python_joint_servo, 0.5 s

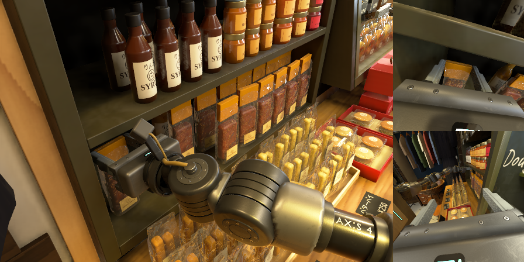R joints 72 42 -35 118 -46 20 -88, 480 -76 260, 6 100 -7, 100 -6 5, 110. L joints 73 74 -57 57 -22 10 -105, 687 754 159, 99 8 -13, 8 -100 0, 61. Torso joints 523. Camera 266 942 476, 61 -57 -55, -71 -71 -4
right.servo_j([1.262, 0.739, -0.613, 2.052, -0.802, 0.354, -1.527])
right.gripper.move(0.110)
left.servo_j([1.281, 1.286, -0.988, 1.002, -0.387, 0.169, -1.827])
left.gripper.move(0.061)
torso.move(0.523)

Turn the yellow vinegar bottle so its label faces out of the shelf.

right.servo_j([1.262, 0.739, -0.613, 2.053, -0.802, 0.354, -1.527])
left.servo_j([1.299, 1.288, -0.987, 1.003, -0.404, 0.163, -1.831])
left.gripper.move(0.051)
